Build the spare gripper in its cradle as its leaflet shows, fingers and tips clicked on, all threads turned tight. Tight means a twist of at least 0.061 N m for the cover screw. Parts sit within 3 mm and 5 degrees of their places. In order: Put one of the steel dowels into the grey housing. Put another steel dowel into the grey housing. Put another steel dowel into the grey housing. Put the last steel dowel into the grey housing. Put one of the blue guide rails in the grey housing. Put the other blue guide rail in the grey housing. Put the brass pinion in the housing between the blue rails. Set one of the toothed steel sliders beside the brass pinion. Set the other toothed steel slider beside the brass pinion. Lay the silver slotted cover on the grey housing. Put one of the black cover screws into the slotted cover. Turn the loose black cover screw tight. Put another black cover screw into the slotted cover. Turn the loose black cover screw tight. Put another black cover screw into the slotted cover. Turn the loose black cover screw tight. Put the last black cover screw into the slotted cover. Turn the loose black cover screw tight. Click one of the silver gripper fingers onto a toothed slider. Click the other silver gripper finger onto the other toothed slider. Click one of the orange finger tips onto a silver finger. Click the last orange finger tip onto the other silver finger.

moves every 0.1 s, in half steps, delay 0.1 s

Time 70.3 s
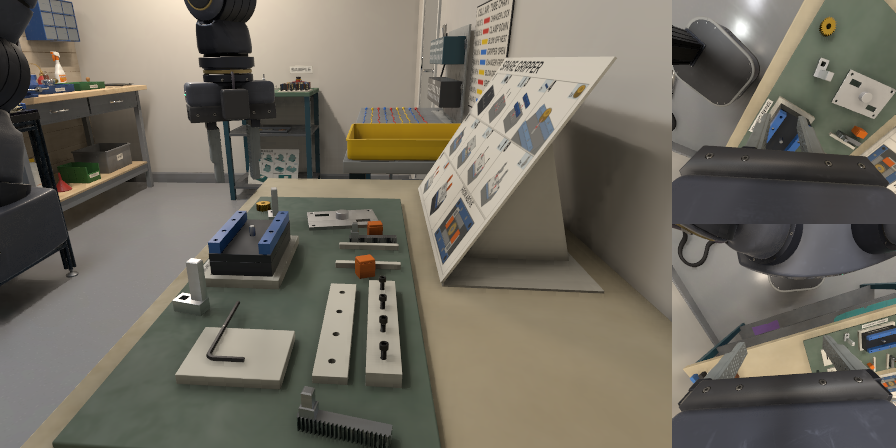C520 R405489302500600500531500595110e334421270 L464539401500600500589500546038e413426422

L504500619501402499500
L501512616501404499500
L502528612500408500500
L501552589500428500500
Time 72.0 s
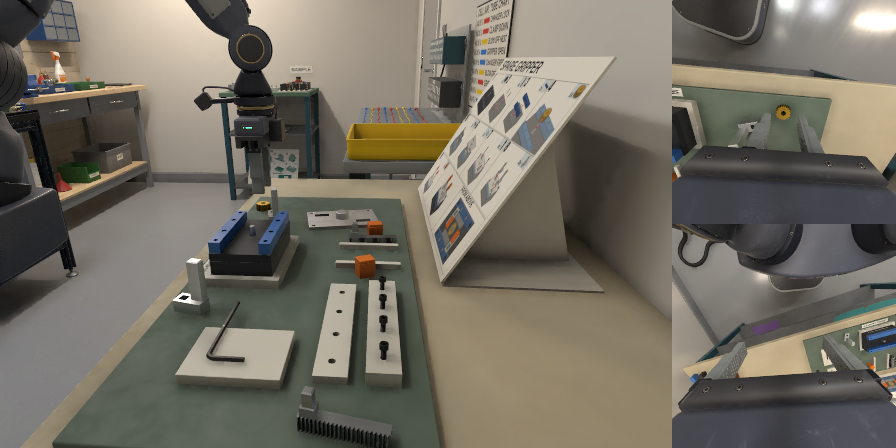C520 R405489302500600500531500595110e334421270 L465554436501600500509500600038e419432429

L499516499
L499528499500500503500
L499534499
L499532499500500500500e519520512
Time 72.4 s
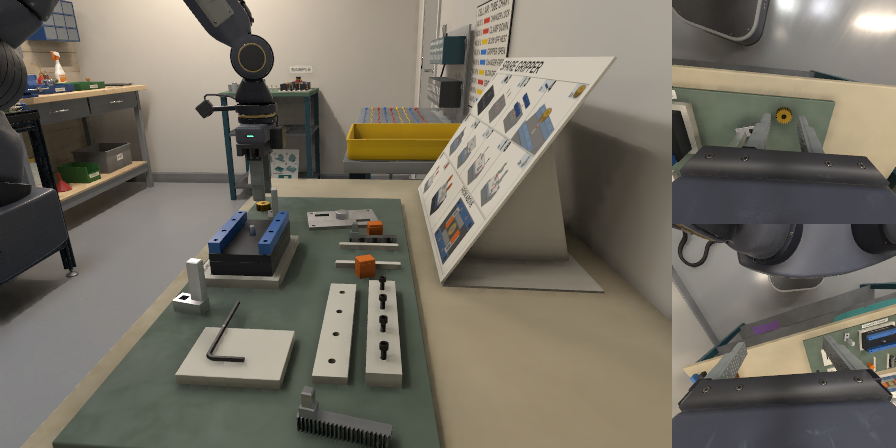C520 R405489302500600500531500595110e334421270 L465558436499600500509500600038e421434429

L497522500
L497510500
hold
hold
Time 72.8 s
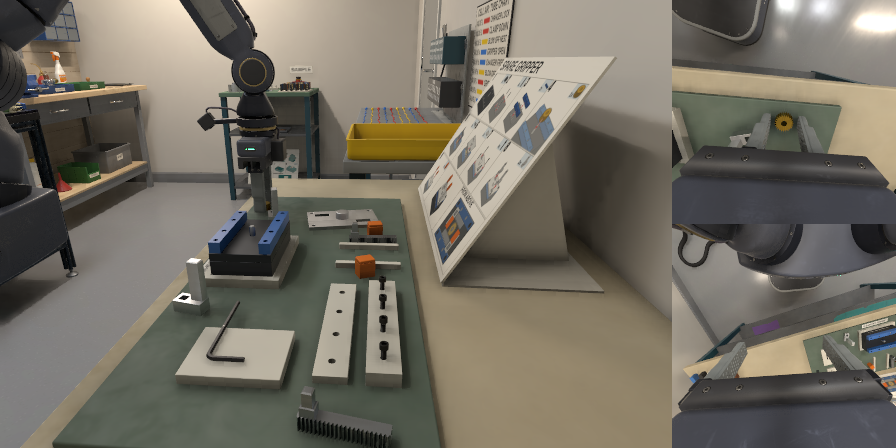C520 R405489302500600500531500595110e334422270 L465562436500600500509500600038e425437431

L499498499500500500462
hold
hold
hold
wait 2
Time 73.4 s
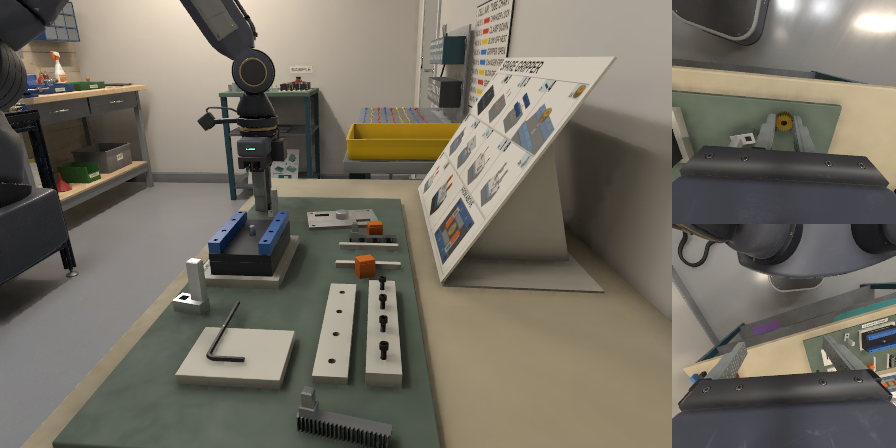C520 R405489302500600500531500595110e334422270 L465562436500600500509500600023e425437431

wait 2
L497486500
L497474500
L499456499
L498446493
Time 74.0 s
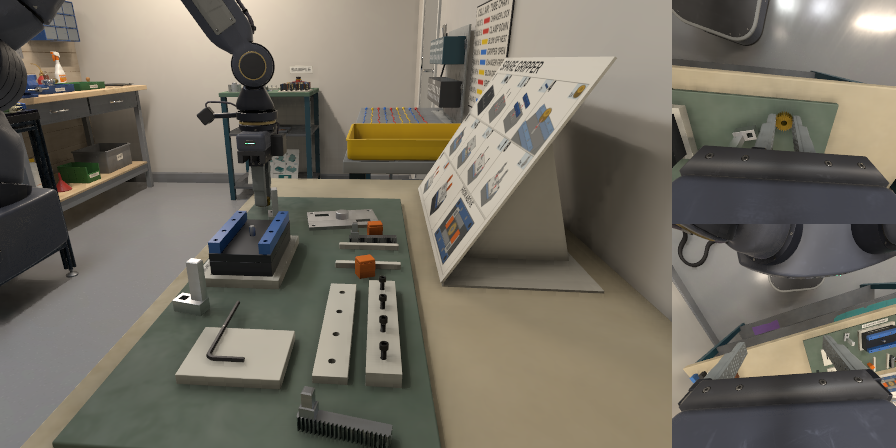C520 R405489302500600500531500595110e334422270 L465559436500600500509500600023e423436430

L501438469
L504438442
L506454412500502500500
L508474392500504500500
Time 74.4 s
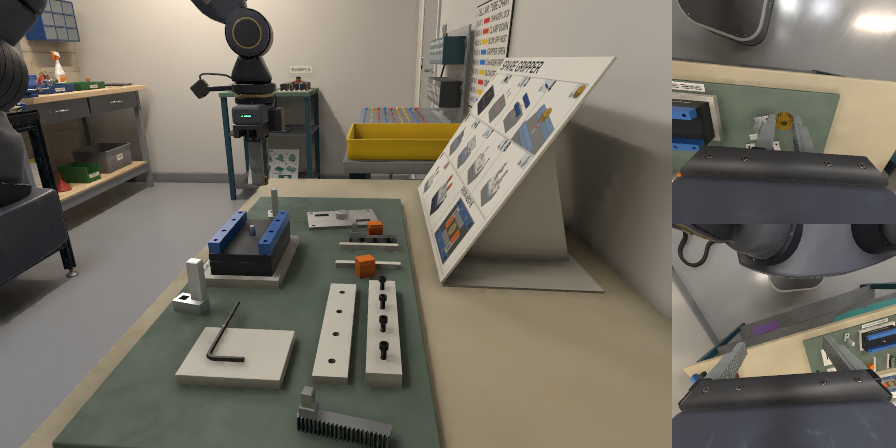C520 R405489302500600500531500595110e335422270 L466547428500600500509500600023e416430427

L509490382
L510498380499502501500
L510500383499502501500
L510500386500504500500
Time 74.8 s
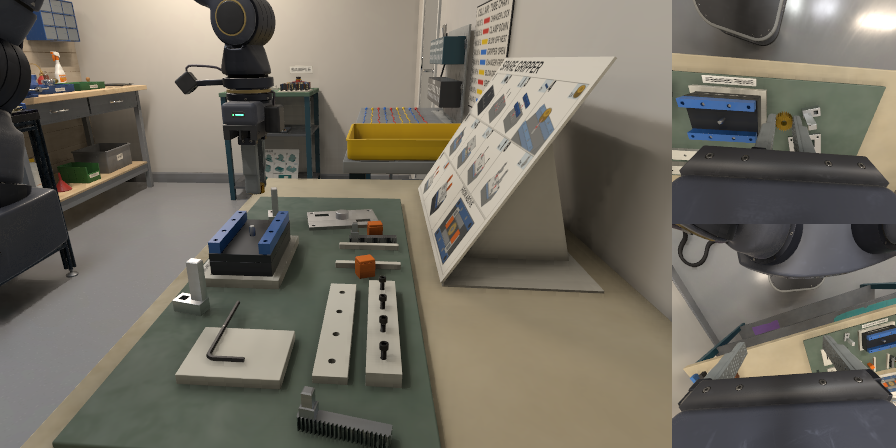C520 R405489302500600500531500595110e335422270 L468545404499600500511500599023e418428420

L508500395
L504502408499502499500
L503504436
L502506462
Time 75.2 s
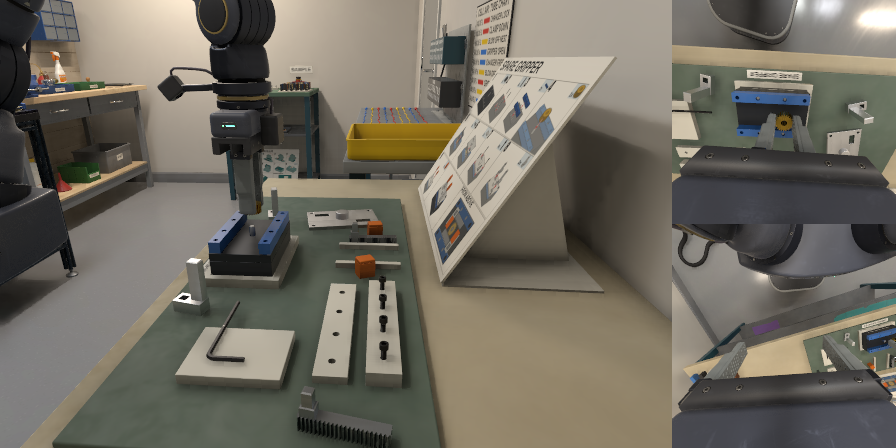C520 R405489302500600500531500595110e334422270 L470546384499600500513500599023e425429412

L502504483
hold
hold
hold
hold
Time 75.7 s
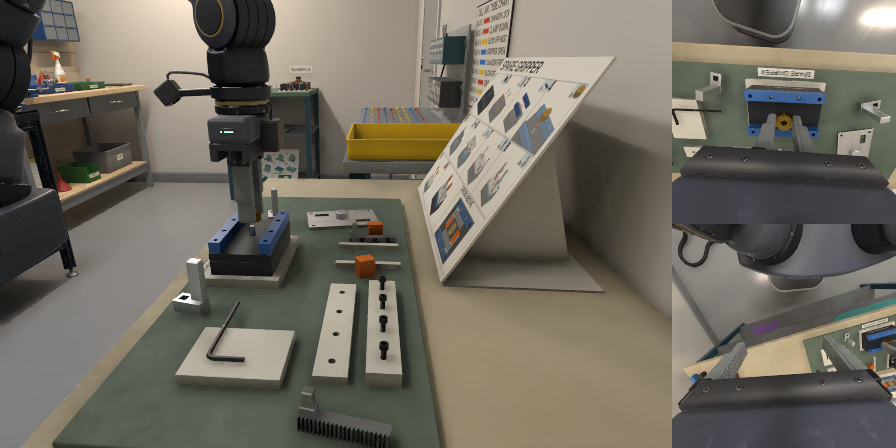C520 R405489302500600500531500595110e334422270 L471547380500600500513500599023e427430409

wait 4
L497504500500502500500
L497510500
L500512500
L500510500
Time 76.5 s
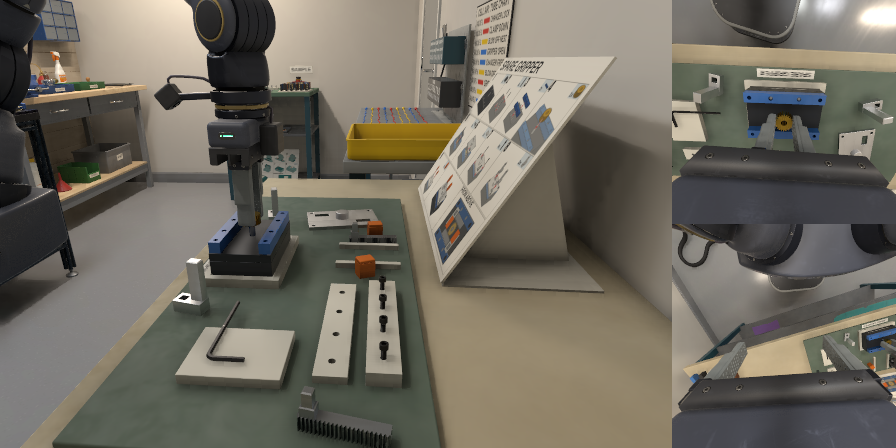C520 R405489302500600500531500595110e334422270 L471548380499600500514500599023e427431409

L499512501
L497514500
L497514500
L499512499
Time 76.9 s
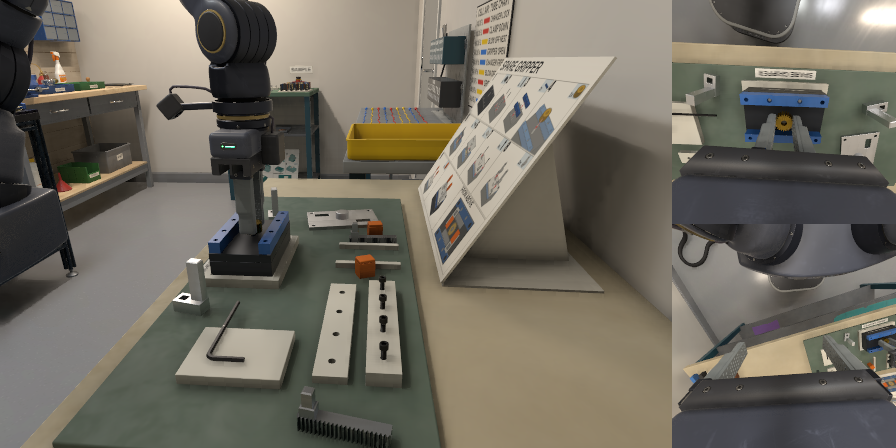C520 R405489302500600500531500595110e334422270 L471551380499600500514500599023e429432408

hold
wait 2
L499502501500500500510
L499502501500500500508
hold
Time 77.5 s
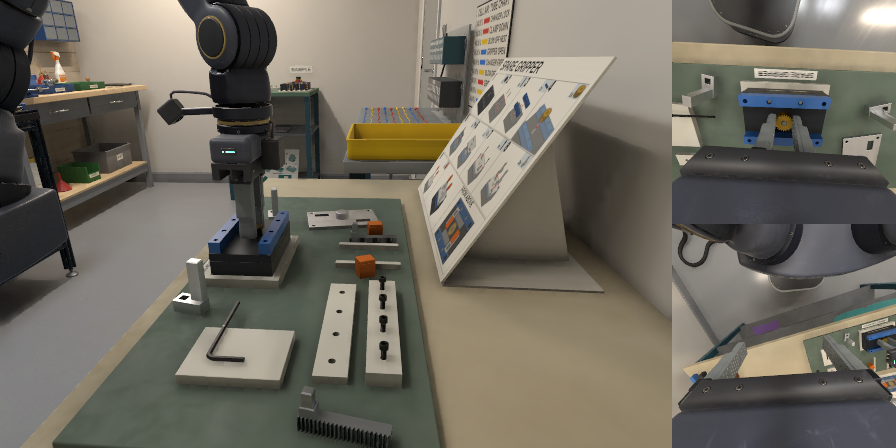C520 R405489302500600500531500595110e334421270 L471552380499600500514500599027e430433408

hold
hold
hold
hold
L499498499
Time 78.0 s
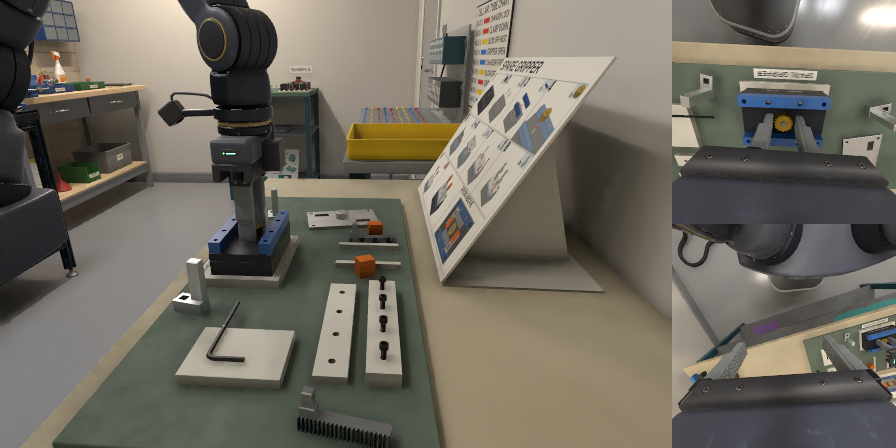C520 R405489302500600500531500595110e334422270 L471553380499600500514500599031e431433408

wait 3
L499484501
L499468501
L506442502
L519430509500498500491
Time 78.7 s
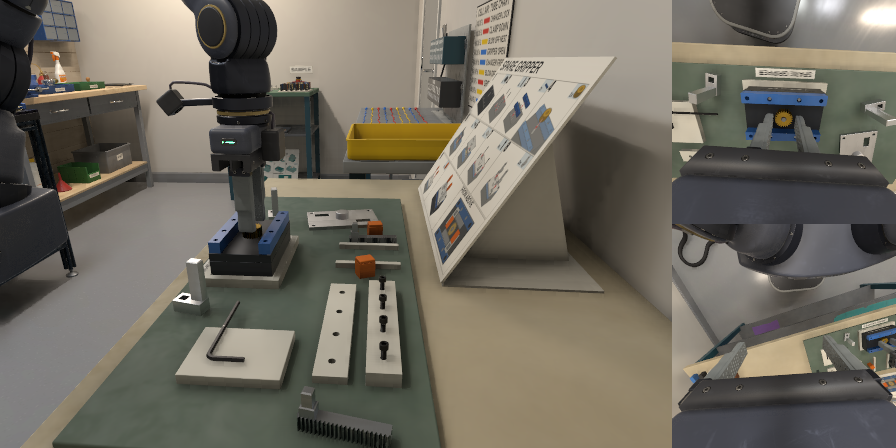C520 R405489302500600500531500595110e334422270 L471547380499600500514500599031e427430409

L558442525500494500500
L593468540500490500500
L613494547500488500500
L615508548501488499500
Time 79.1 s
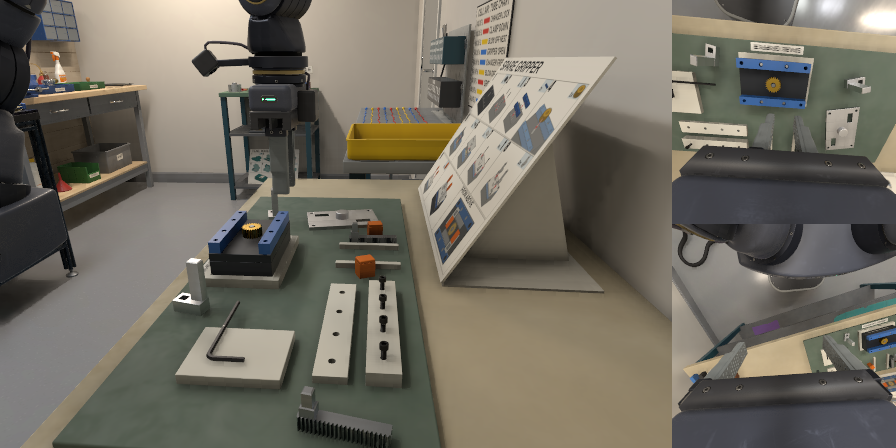C520 R405489302500600500531500595110e334422270 L488539387499600500508500600022e430433411

L599526542500490497500
L579540535500492497500
L547544523
L520536510501498499500
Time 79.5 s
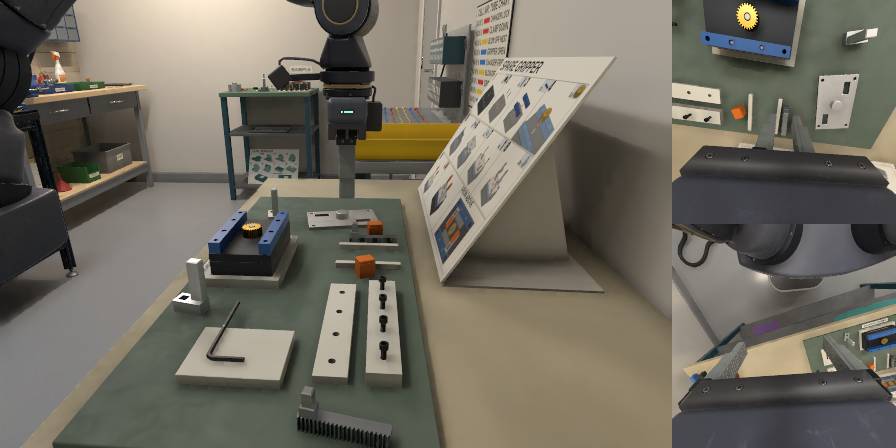C520 R405489302500600500531500595110e334422270 L504545394499600500503500600022e439441411

L501518501
hold
hold
hold
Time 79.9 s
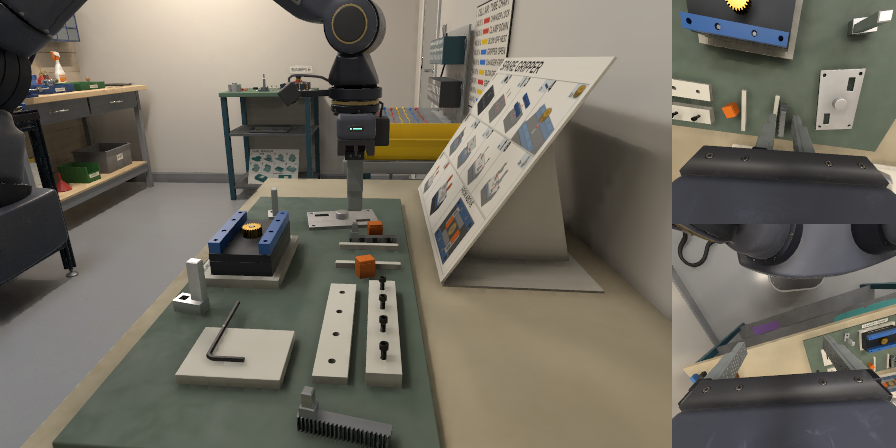C520 R405489302500600500531500595110e334422270 L505548395500600500502500600022e443445410

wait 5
L500508500
L500518500
L497530500
L497536500
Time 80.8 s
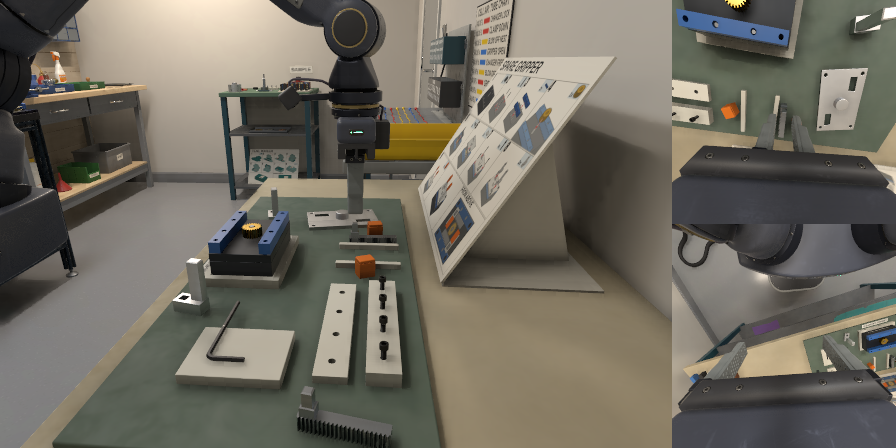C520 R405489302500600500531500595110e334422270 L505550395500600500502500600022e444446410

L497532500
L497524500
L497512500
hold
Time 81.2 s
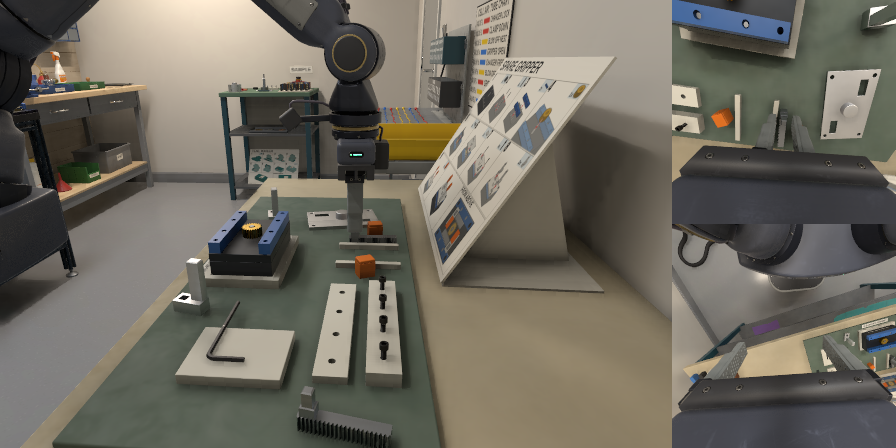C520 R405489302500600500531500595110e334422270 L505557395500600500502500600022e446449409

hold
L499498499500500500478
hold
hold
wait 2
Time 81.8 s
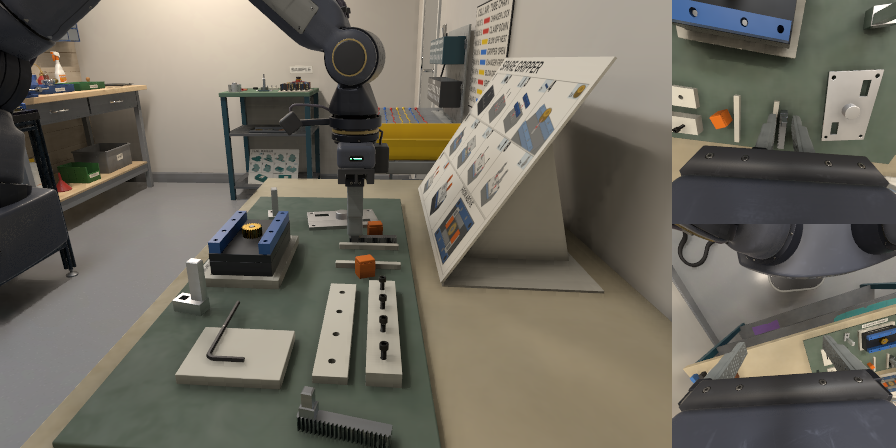C520 R405489302500600500531500595110e334422270 L505558394500600500502500600022e446449409

hold
hold
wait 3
L497486500
L496470499500498500500e489486509
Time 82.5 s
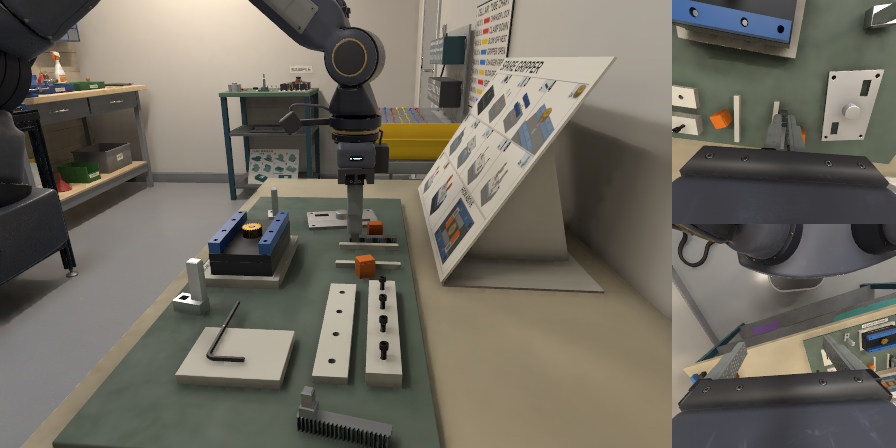C520 R405489302500600500531500595110e334422270 L505558394500600500502500600007e446449409

L485446492499486499500
L471432485500468500500
L444436469500442500500
L424450456500418500500
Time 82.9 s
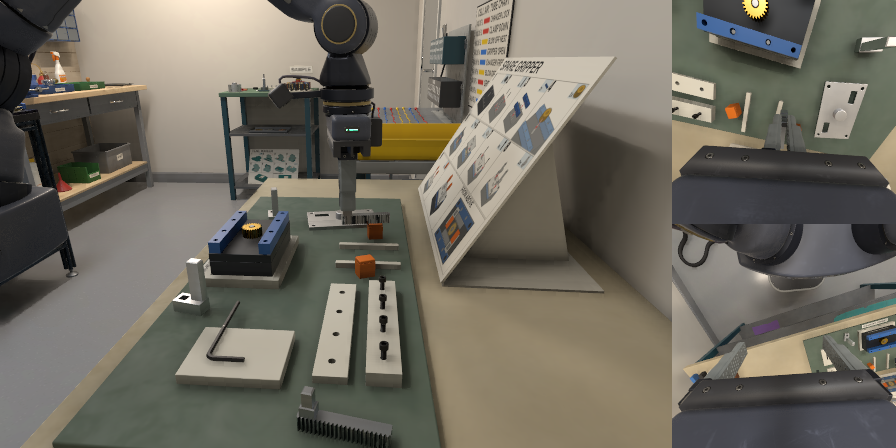C520 R405489302500600500531500595110e334421270 L501547392500600500487500599007e442443410

L409472452500404500500
L406488449500398500500
L408498450500400500500
L409498452499402501500
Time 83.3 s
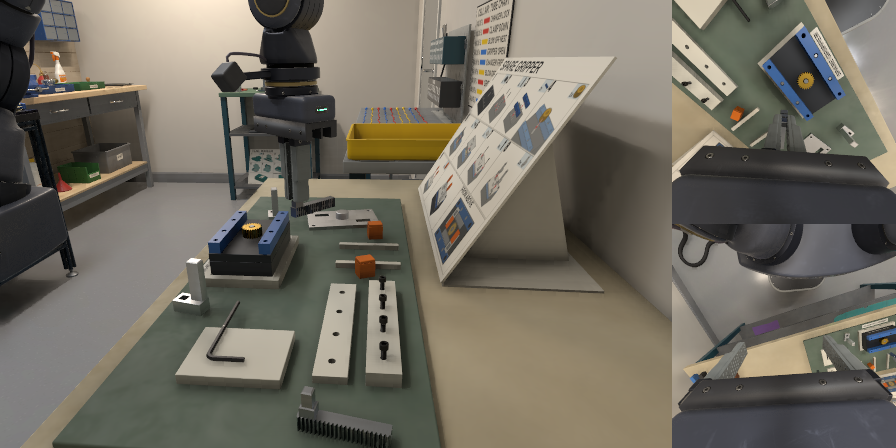C520 R405489302500600500531500595110e334421270 L481542381501600500422500562007e427429401

L420498458499414501500
L434498466500428500500
L453498474500448500500
L472498486500470500500
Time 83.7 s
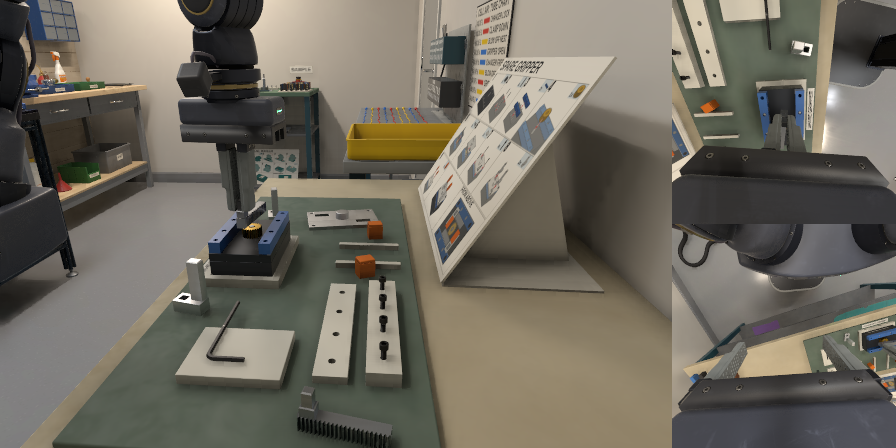C520 R405489302500600500531500595110e334421270 L468542374501600500402501519007e421425397

L486500495500484500500
L493500499500494500500
hold
hold
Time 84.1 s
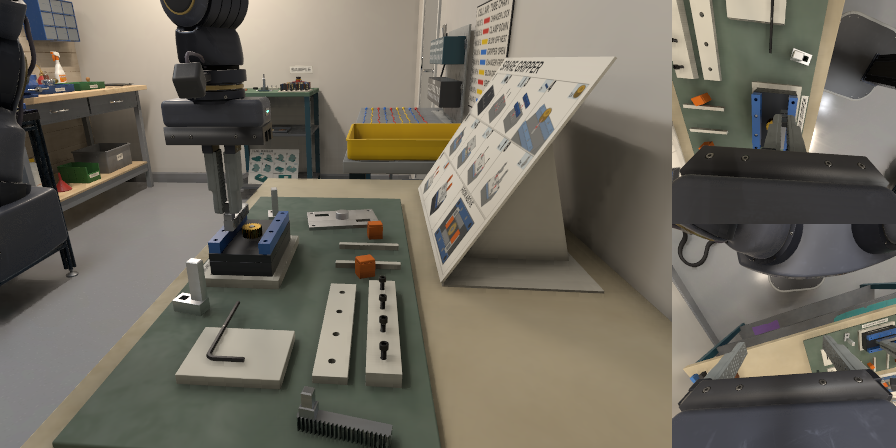C520 R405489302500600500531500595110e334421270 L466542373500600500400500509007e419424395

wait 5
L500502500
L500506500
L499508501
L497508500
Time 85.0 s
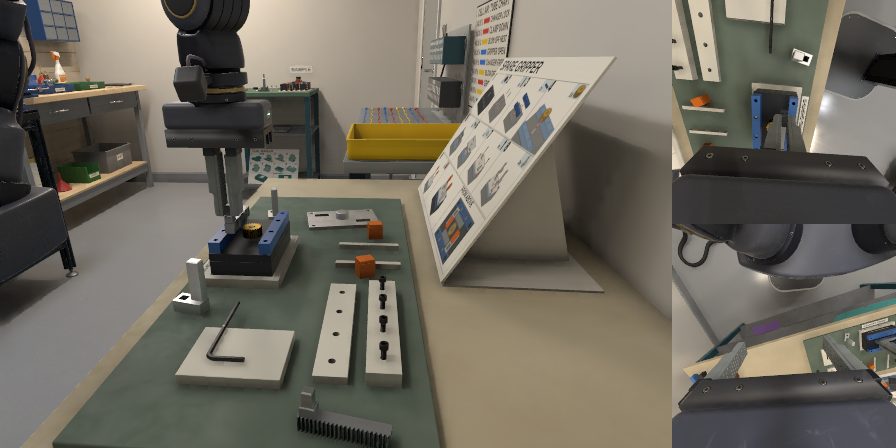C520 R405489302500600500531500595110e334421270 L466543373500600500400500509007e420425394

L497506500
L497506500
L499508501
L499512501
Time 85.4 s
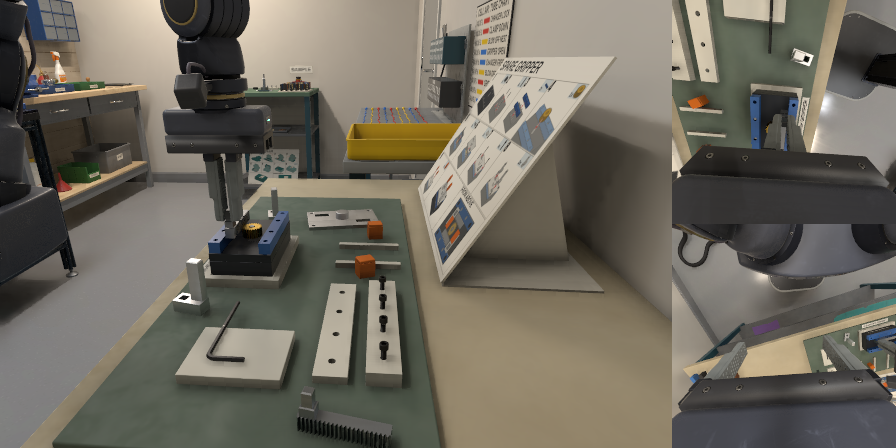C520 R405489302500600500531500595110e334421270 L466545372500600500400500509007e421425394

L499518501
L497518503
L499514504
hold
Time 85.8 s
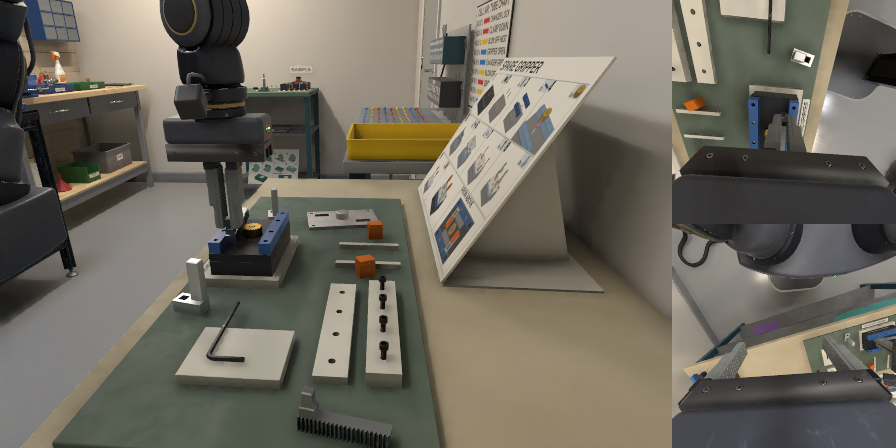C520 R405489302500600500531500595110e334421270 L466547372500600500400500509007e422426393

L499502501500500500500
hold
L499504501500500500510
L499504501500500500508
hold
